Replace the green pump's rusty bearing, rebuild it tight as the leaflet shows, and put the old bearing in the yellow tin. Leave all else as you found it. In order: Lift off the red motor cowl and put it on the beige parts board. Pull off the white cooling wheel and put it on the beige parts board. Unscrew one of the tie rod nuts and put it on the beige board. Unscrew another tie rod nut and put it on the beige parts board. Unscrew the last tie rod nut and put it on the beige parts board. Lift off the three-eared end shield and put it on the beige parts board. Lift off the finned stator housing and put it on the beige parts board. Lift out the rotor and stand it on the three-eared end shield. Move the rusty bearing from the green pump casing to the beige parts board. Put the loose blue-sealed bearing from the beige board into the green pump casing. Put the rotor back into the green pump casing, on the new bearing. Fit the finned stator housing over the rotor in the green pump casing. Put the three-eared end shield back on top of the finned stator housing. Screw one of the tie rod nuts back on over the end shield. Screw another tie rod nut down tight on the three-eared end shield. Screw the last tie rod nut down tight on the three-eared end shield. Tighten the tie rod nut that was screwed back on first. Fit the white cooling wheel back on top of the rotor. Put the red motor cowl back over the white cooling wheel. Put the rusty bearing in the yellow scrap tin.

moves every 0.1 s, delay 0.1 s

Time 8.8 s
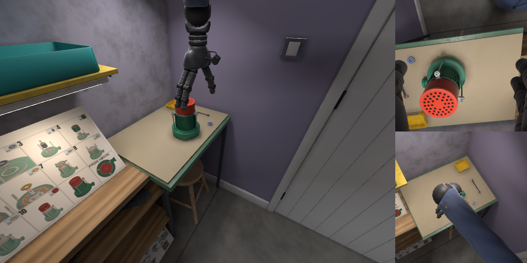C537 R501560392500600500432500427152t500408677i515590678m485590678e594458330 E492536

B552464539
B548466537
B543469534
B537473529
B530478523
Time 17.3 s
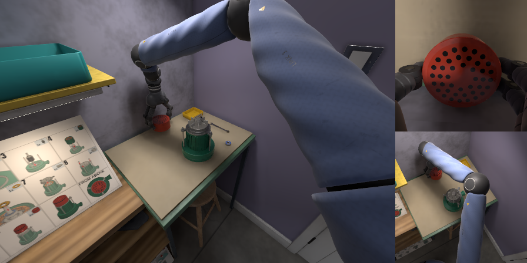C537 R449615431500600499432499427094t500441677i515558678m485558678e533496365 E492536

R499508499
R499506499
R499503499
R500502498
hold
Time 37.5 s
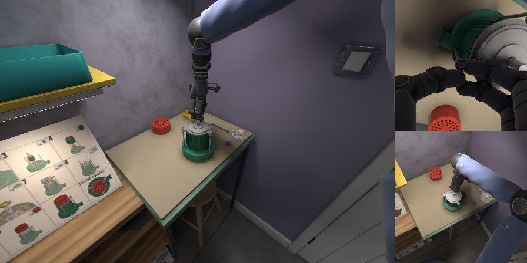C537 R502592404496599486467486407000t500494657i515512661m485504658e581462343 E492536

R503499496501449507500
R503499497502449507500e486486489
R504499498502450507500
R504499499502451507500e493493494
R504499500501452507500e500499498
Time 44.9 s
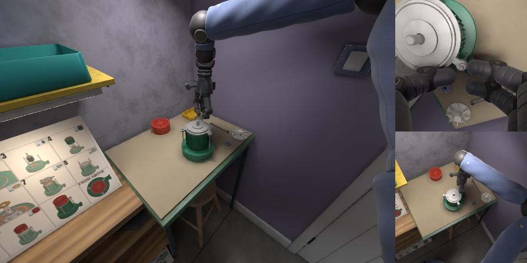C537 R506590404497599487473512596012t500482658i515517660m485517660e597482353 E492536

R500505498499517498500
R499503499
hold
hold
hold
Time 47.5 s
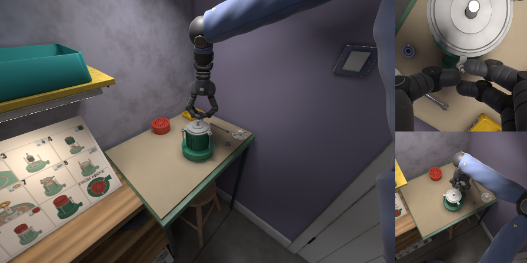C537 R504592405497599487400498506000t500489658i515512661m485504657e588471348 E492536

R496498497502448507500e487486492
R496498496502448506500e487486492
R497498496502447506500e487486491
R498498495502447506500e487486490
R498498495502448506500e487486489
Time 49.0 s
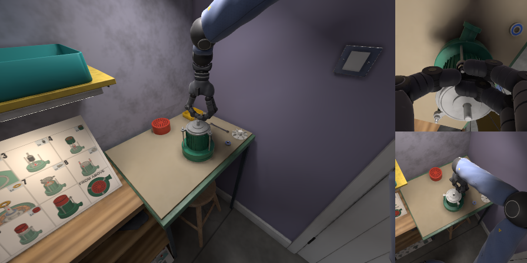C537 R503592401497599489595499468000t500488659i515512661m485503657e574452334 E492536

R504499500501454504500e503503503
R503499501501454504500e503503502
R503499501502454504500e503503503
R503499501502457504500e503503503
R502499501501474503500
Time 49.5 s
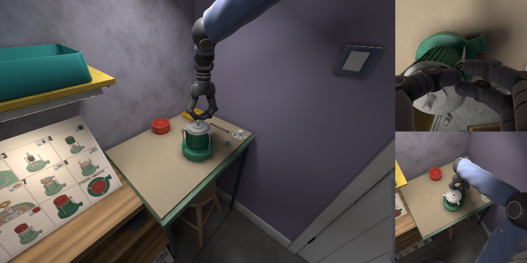C537 R505592402498599490585507552000t500488659i515511660m485502657e576453334 E492536

R500498500500491501500
R500498500
hold
R499499499500500500500
hold
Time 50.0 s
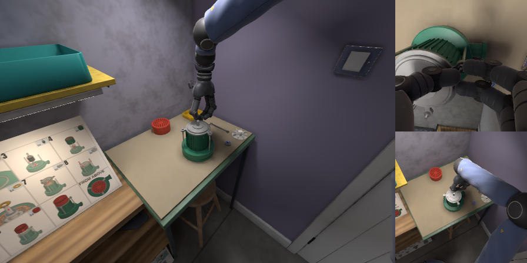C537 R506592402497599490569509571000t500488659i515511660m485502657e576453334 E492536

hold
hold
R499499499500500500500
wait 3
Rt500508496i500490495
R499498499501499500500t500504498i500495498e501504504
R499498500t500499500i500500501m500501500e504506506
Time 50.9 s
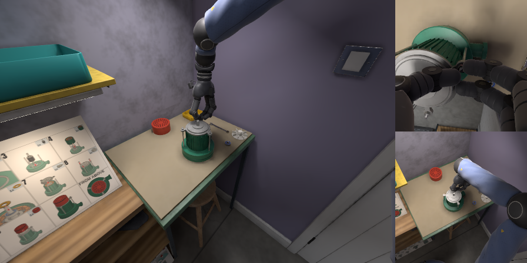C537 R505592402497599490569510572000t500488659i515511660m485502657e576453334 E492536

R499499500500501499500t500498500i500502500m500502500e505508508
R499498500500502499500t500497500i500503500m500503500e506509508
R499496499t500496499i500505499m500504500e507508506
R500494498500504499500t500495499i500505499m500510501e510509507
R499494499500519498500i500503500m500510503e523525518
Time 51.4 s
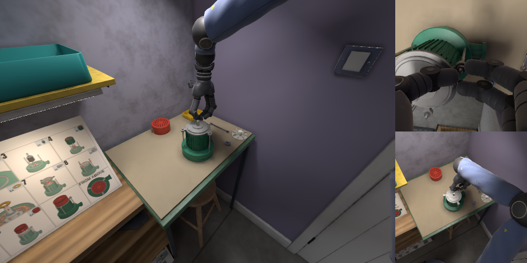C537 R506591402498599490570509571002t500485659i515514660m485505657e580456336 E492536

R499496500499536496500t500498500e533540529
R500498501498546495500m500505502e526537525
R499497500498550495500
R498496499499550494500
R498496499499550494500
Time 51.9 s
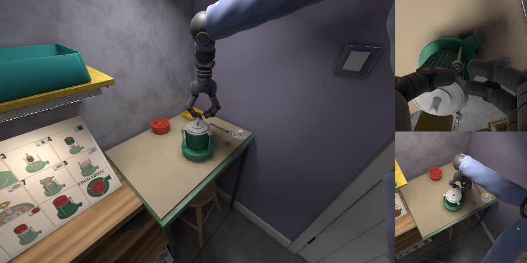C537 R505590402497599490599504514012t500482658i515517660m485516660e592470345 E492536

R499497500499551495500e506515510
R500497501499551495500
R500497500499549495500e501508505
R499497500498546495500
R499496499499544495500e500508506
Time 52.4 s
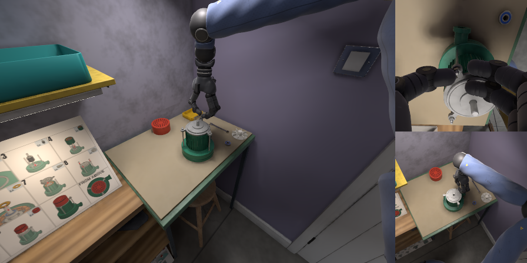C537 R506588403497599490570495429013t500482659i515517660m485516660e595476349 E492536

R499497500499545495500e502510507
R499498500499547495500
R500498500499548495500
R500498500499548495500e502512507
R499498499498549495500
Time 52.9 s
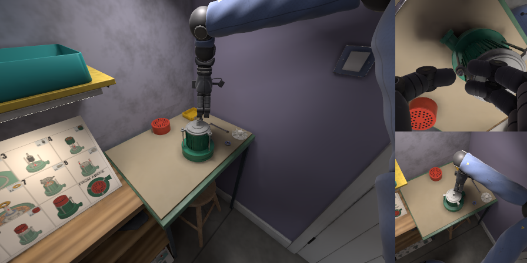C537 R506587404497599490491490401013t500482659i515517660m485516660e598481352 E492536

R499498499498549494500
R499499500499548494500e501512507
R499500500499548494500
R499499499499548495500e502511506
R499500499499547495500
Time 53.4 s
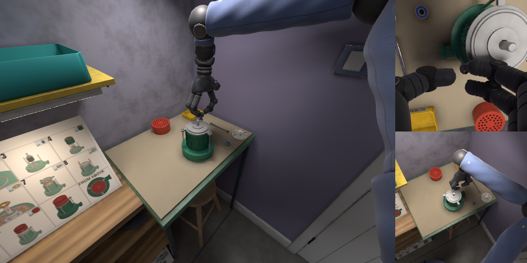C537 R506587404498599489415492447013t500482659i515517660m485516660e599487355 E492536

R499500498499545495500e498498500
R499501498499544495500e497496499
R499499498499545495500
R499501499498547495500e502512506
R500502500498547495500e498499500
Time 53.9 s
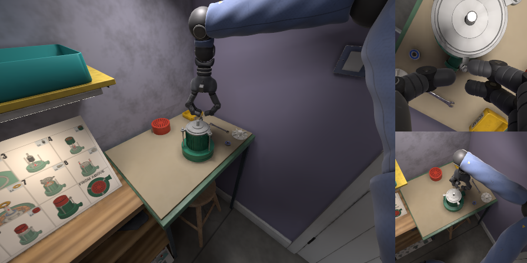C537 R506588404498599489405501530013t500482659i515517660m485516660e600488356 E492536

R499502499499545495500e498496499
R498500498500538495500e498497499
R499500498500528497500e496490495
R500499499500517498500e495487493
R500498499500507499500
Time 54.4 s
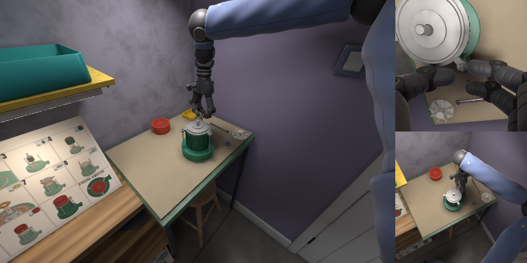C537 R506589404498599488450509586013t500482659i515517660m485516660e598485355 E492536

R499498499500502500500
hold
hold
R499501498500508499500e497492497
R500502498500516498500e497491496
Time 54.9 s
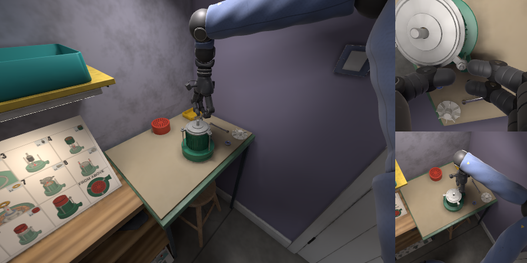C537 R506589404497599488456509590013t500482659i515517660m485516660e597483354 E492536

R500503498500520498500
R500505498499521498500
R500504499499514499500
R500502499500505499500
R499500498
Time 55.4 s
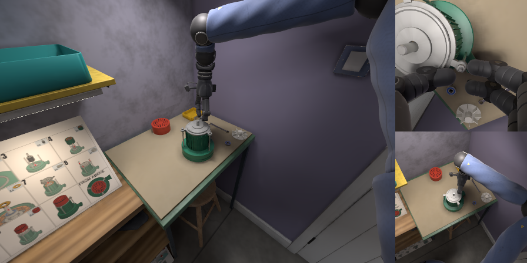C537 R506592404497599488487512598013t500482659i515517660m485516660e598484354 E492536

hold
hold
hold
R499499499500498500500t500505500i500496500m500496500e499499499
R499499499500497501500t500506500i500495500m500495500
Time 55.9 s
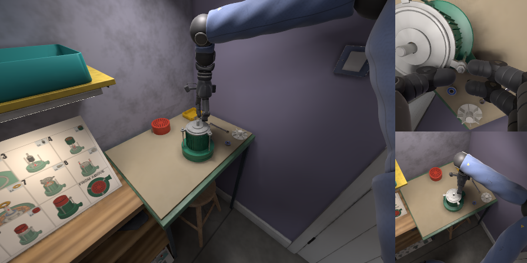C537 R506592404497599488487511598013t500482659i515517660m485516660e598484354 E492536

R499498499500499500500i500495500
R500498499500502500500t500504500i500495500m500495500
R499498499500501500500t500501500i500500499m500495500
R499499498500499500500t500498499m500495500
Rt500501498i500498498m500500499
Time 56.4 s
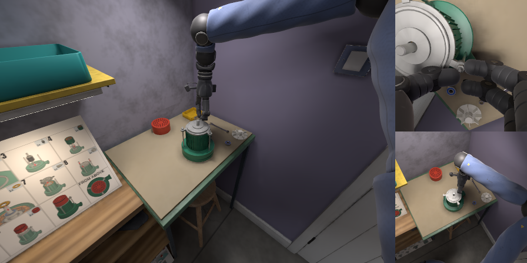C537 R506592404497599488486512598001t500487659i515512661m485510660e598483354 E492536

R499499499501501500500t500503498i500496499m500500499
Rt500504499i500495499m500500499
R499498499500495500500
R499498500500477502500e494495499
R498499502501460504500
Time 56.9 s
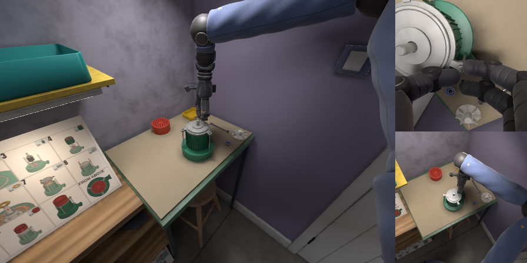C537 R506592404497599488483511598000t500488658i515511660m485508659e597483354 E492536

R498499502502452506500e492489496
R498499502502451506500
R497499501502451505500e490488495
R497499501502451505500
R496498500502450505500e489487494
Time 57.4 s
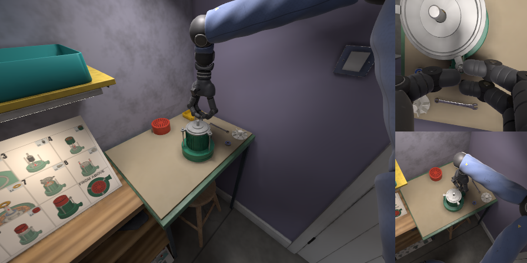C537 R505592405497599489415504553000t500488658i515511660m485508659e593477351 E492536

R497498499502450506500e488486493
R496498499501449506500i500496498
R497498498502449505500
R497498498502448505500e487485492
R497498497502448505500
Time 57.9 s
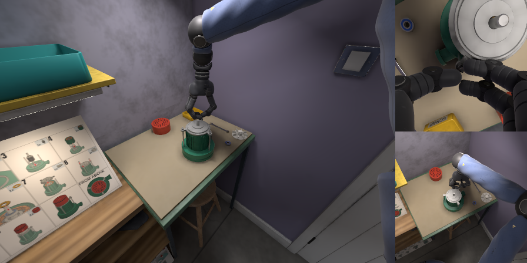C537 R503592405497599489408494462000t500489658i515512660m485508659e587469347 E492536

R497498496502449505500e487485491
R498498496502449505500e487485490
R499498496502448505500e486485490
R499498496501448505500e487486489
R500498496501449505500e486486489
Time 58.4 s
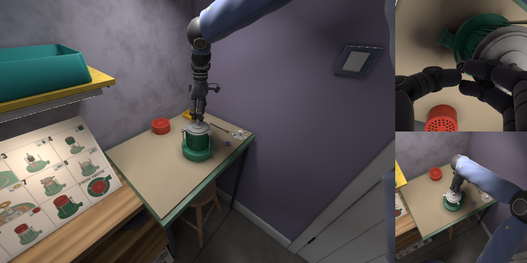C537 R502592404498600490480490403000t500489658i515512660m485508659e580460341 E492536

R500498496501448505500e486486489
R500497496502449505500
R501498496502451505500e494493494
R502498496502452504500e500499498
R502498497501452504500e502501500
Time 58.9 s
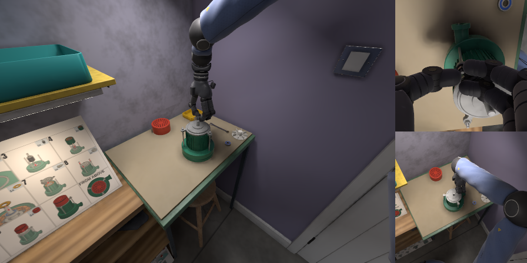C537 R503592402498600491568495427000t500489658i515511660m485508659e574452335 E492536

R502498497501452504500e503502501
R502498498501453504500e504502502
R502498498501453504500e503502502
R502498499501453504500e503502502
R503498499502452504500e503503502
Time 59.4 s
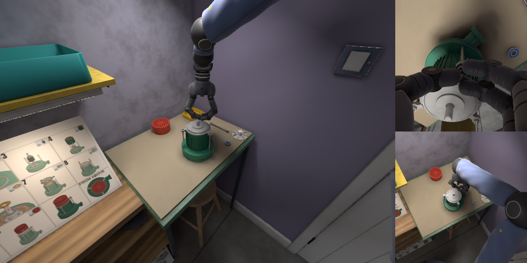C537 R504592401498600491600503507000t500488659i515511660m485508659e575452334 E492536

R503498500502452504500e503503502
R502498500501460503500e502503503
R501498499500478501500
hold
hold
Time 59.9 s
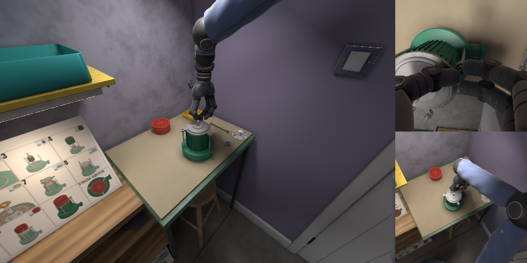C537 R505592402498600492569507572000t500488659i515510660m485508659e576452333 E492536

R500498499500499500500e505505505
Rt500501499i500499499e508508507
Rt500499500i500501500e509509507
R499498498500502500500t500498500i500502500m500502500e509509507
R499495498t500497500i500504500m500504500e509508507
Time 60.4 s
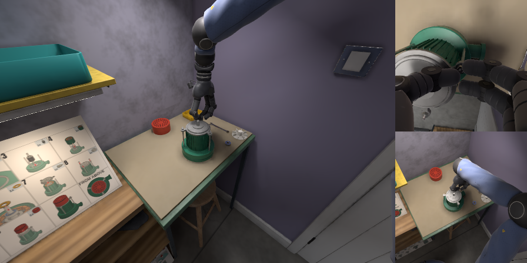C537 R506592402498600492568507573000t500487659i515511660m485508659e578454335 E492536

R499493499500504500500t500496500i500504500m500505500e510509508
R498494500500519498500t500496500i500504500m500507501e522525519
R499497500499536497500e532541529
R500498501498547496500m500504501e526538525
R500498500498550495500
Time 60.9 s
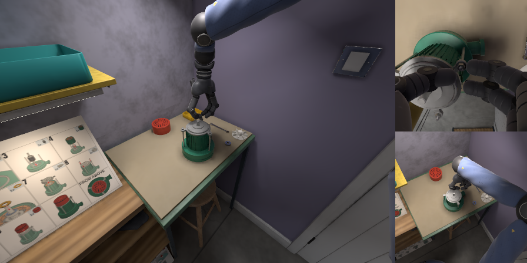C537 R506590402498600492586506551010t500482659i515516660m485515659e589464342 E492536

R498496499499551495500
R498496499499551495500
R499497500498551495500e505515510
R500497500498551495500
R500497500498549495500e503510507
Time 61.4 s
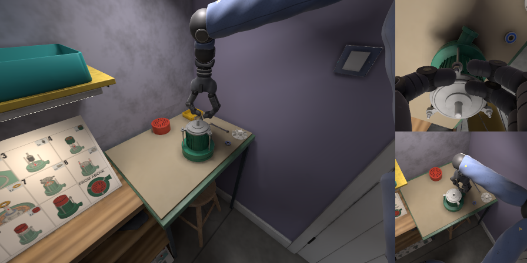C537 R506588403498600491591499460012t500482659i515517660m485516660e595474348 E492536

R499497500499546496500e501505504
R499497500499544496500
R499497500498545495500
R499498500498549495500e502513508
R499498500498550494500
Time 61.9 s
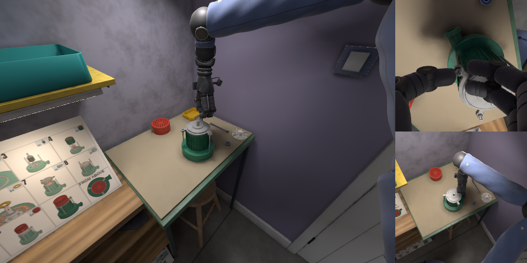C537 R506588404497599490527491404012t500482659i515517660m485516660e597479351 E492536

R500498500498549494500
R499498500499548495500e503514508
R499499499499549495500
R499499499498549494500e502512507
R499500500498548494500
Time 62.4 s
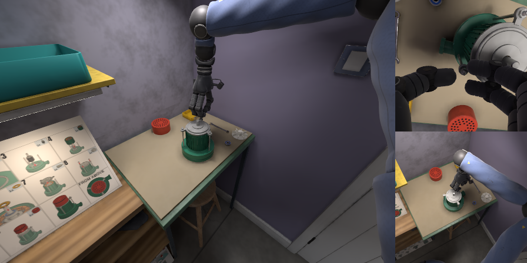C537 R506587404497599489439490422012t500482659i515517660m485516660e599485354 E492536

R499499499498548494500
R499500499498547495500e502510505
R500500499498545495500e497495498
R499500498498543494500
R498500498499545494500e500507504
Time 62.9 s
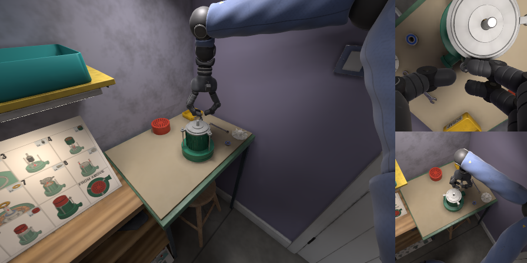C537 R506588404497599487400496498012t500482659i515517660m485516660e599488356 E492536

R499502500499547494500
R500501500498546494500e499500500
R500502499498545495500e498496499
R499500498499538495500e498494498
R499500498499527496500e496489495
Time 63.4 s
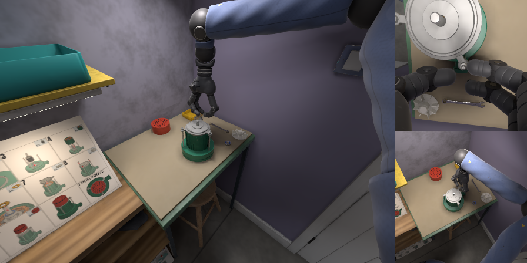C537 R506589404497599486433508574012t500482659i515517660m485516660e599488356 E492536

R499499499500516498500e494488494
hold
R500498499500501500500
hold
hold
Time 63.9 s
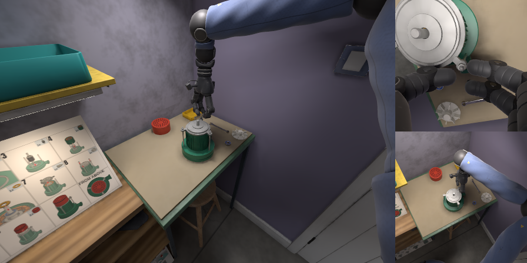C537 R506589404497599486456511589012t500482659i515517660m485516660e597484354 E492536

R499499498502504499500e500497499
R499499498504509498500e499490494
R499500497505514498500e500491494
R499502497506518497500
R500503497505514498500
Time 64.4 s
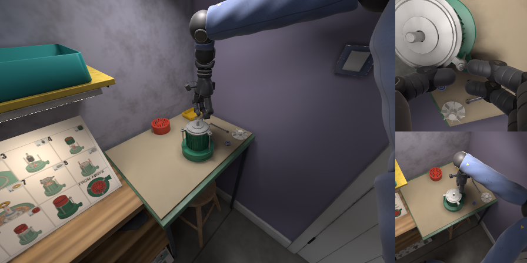C537 R506590404498600491467508594012t500482659i515517660m485516660e597481352 E492536

R500503498503506499500
R499501499
hold
R499499499500500500500
hold
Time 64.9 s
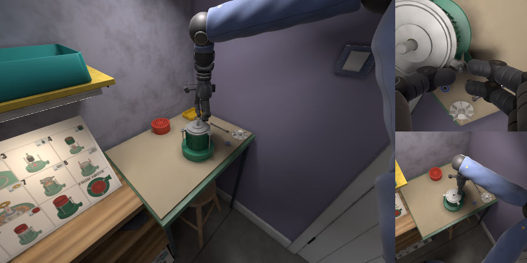C537 R506592404499600496479504598012t500482659i515517660m485516660e598481352 E492536

hold
R499498498
hold
hold
R499498499
hold
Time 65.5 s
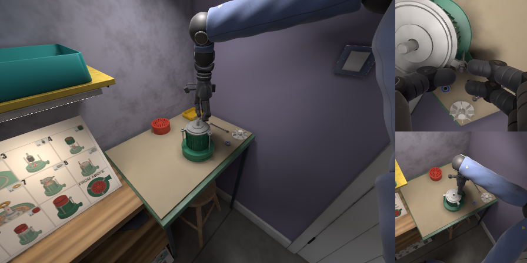C537 R506591404499600496480504598012t500482659i515517660m485516660e598481352 E492536

hold
Rt500502500i500499500
R499499498500499500500t500506500i500495500m500495501
R499499498500498500500
R499498499500499500500t500505500i500495500m500495500
R499498499500501500500t500504500i500499500m500494500
Rt500499499i500499499m500499499
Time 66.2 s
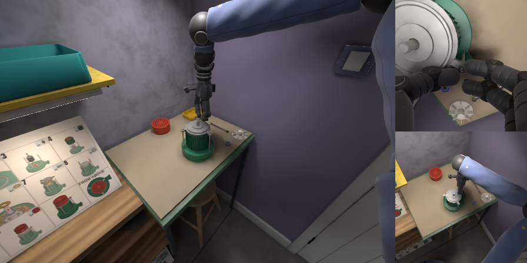C537 R506591404499600496478504598002t500487659i515513661m485511660e598481352 E492536

R499499499500499500500t500502497i500496497m500498498
R499499499500499500500t500505496i500494496m500497497
R499498499500501500500t500505497
R499498499501501500500t500504498i500495498m500498500
R499498500501495500500t500504498m500499500
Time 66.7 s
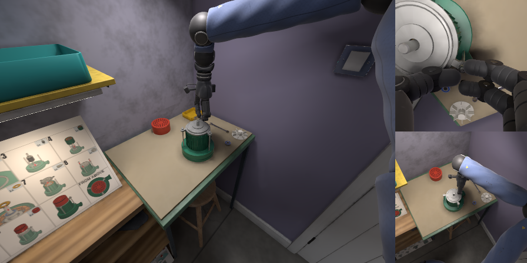C537 R506592403499600495479504598000t500488658i515512660m485507658e598482352 E492536

R499498501500478501500t500505497i500494497m500499500e495494498
R498498502500461501500t500504498i500495498m500499500
R497498502501453502500t500505497i500495497e492489495
R496498501501451502500i500494497
R497498501501450502500t500507496i500493496m500499499e491489495
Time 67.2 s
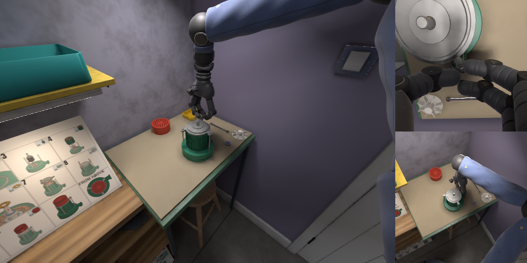C537 R506591405499600496429502570000t500488658i515512661m485506658e596477350 E492536

R496498500501450502500i500492496m500498499
R495497499501450502500e490487494
R495497499501449501500t500508495i500491495m500497499e488486494
R495497498501449501500e488487493
R495497497501449502500i500490495e489487493
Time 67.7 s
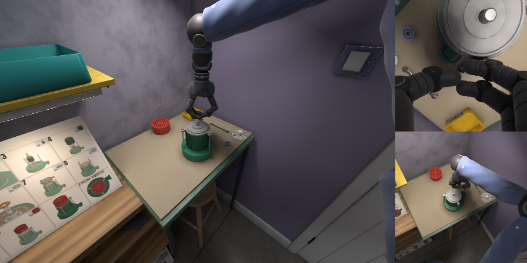C537 R504592405499600497401499483000t500488658i515512661m485504657e590470347 E492536

R495497496501449502500e489487492
R496497496501449501500e488487492
R497498495501449501500e488487492
R497497495500449501500e488487491
R498497494500449501500e488487491
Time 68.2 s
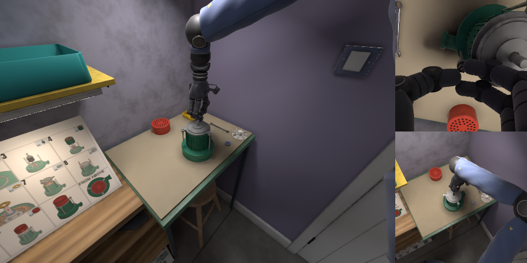C537 R502592404499600498457498410000t500488659i515512662m485503657e584462342 E492536

R499497494501449501500e488487490
R500497494501449501500e488486490
R500497494501449501500e487487489
R501497495500450501500e486487489
R502497495500451500500
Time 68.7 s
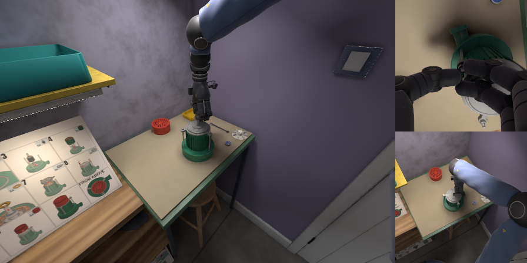C537 R502591402499600498549499413000t500488659i515512662m485503657e577454335 E492536

R502498496501451500500
R503497497501452501500e496496496
R503497497500453501500e503501500
R503498498500453500500e503502502
R503498498501453500500e502502502
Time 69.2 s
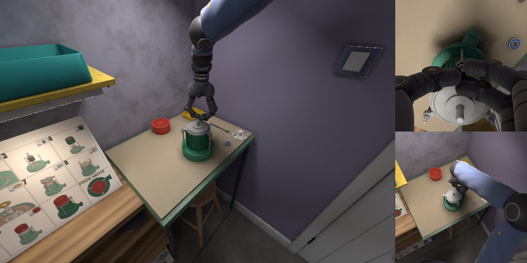C537 R504591401499600498599501485000t500488659i515512662m485503657e574449331 E492536

R503498499501453500500e503502502
R503498500501453500500e503503502
R502498500500453500500e502503503
R502498500500464500500e501503503
R500498500500483500500t500509496i500489494m500499500
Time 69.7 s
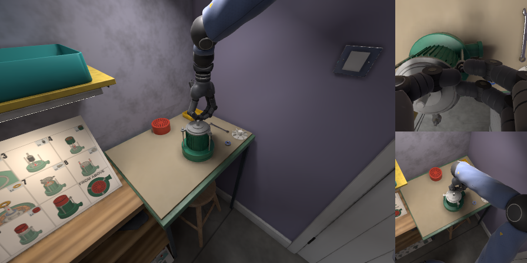C537 R505591401499600499576501565000t500488659i515512662m485503657e575449331 E492536

hold
hold
hold
R500498499t500504497i500494496e504504505
R499497499501503500500t500499500i500499500m500500499e511510509
R498498498501520499500t500498500i500501500m500502500e529528523
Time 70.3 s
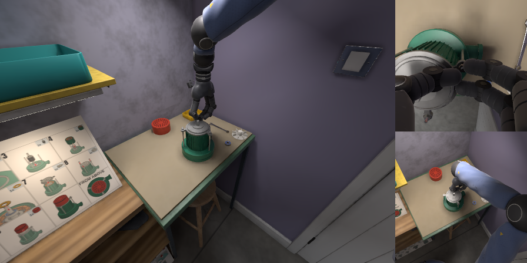C537 R505591402499600499570501571000t500489659i515512662m485503657e576450331 E492536

R496498497500539499500t500497500i500503500m500503500e543549537
R497499498500548500500t500496500i500504499m500505500e537548535
R497499498500549500500t500494500i500506498m500510501
R494498497500548499500i500504498m500509502
R494499498500548499500t500497499i500501498m500507502
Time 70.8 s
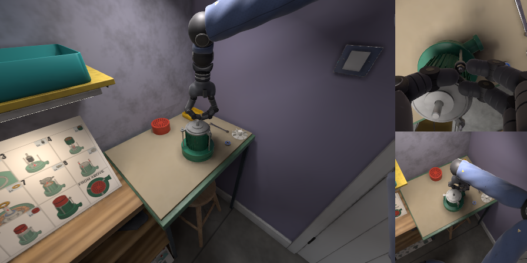C537 R504591401499600500599501513006t500484659i515516662m485509657e592467343 E492536

R495499500500548499500i500499499m500504502
R497500501500549500500e502514510
R497499502500549500500
R497499501500548500500m500501500
R497499501500545500500e499508506
